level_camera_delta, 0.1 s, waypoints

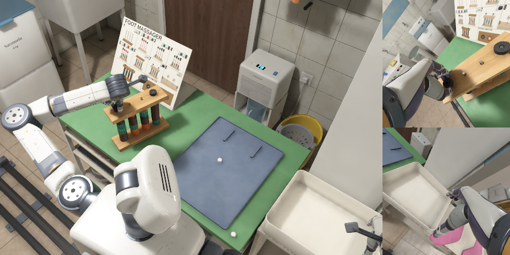R 485 915 371, 0 100 0, 48 0 88, 96, tips 15 -12 123, 21 106 124, 4 106 125, -13 107 122, -28 104 102. L -284 968 927, -1 100 0, 54 0 -84, 23, tips 15 -27 124, 24 -65 125, 6 -66 125, -10 -41 64, -21 -39 58. Base. Camera 1186, 0 76 65, 100 0 0

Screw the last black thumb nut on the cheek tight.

R500500500 L500499500500524500486t501492498i500504499m500502500r500500499l501500498 B500500500
